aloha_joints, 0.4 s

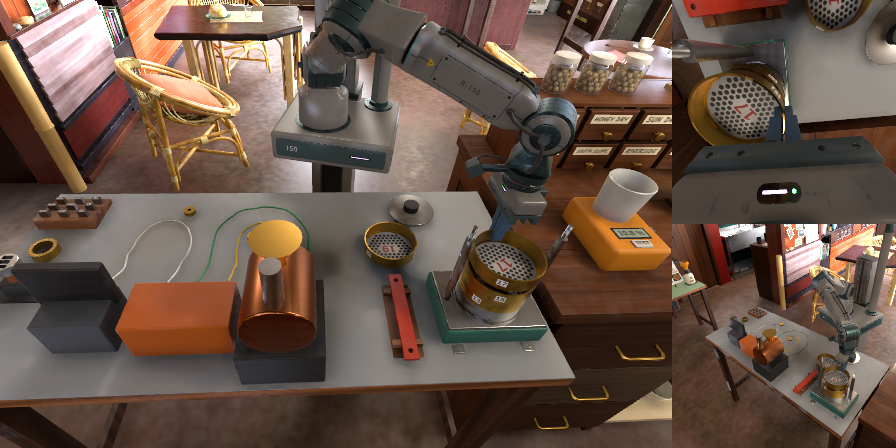R joints -17 56 54 74 -45 72 -31, 494 442 174, 0 -1 -100, -97 -24 0, 3. Torso joints 560. Base. Camera 1046 225 659, -71 -12 -69, -20 98 3
[-0.304, 0.982, 0.941, 1.287, -0.791, 1.258, -0.549, 0.02, 0.560, 0.000, 0.000, 0.000]

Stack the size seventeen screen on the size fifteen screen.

[-0.304, 0.990, 0.930, 1.304, -0.800, 1.232, -0.540, 0.00, 0.560, 0.000, 0.000, 0.000]
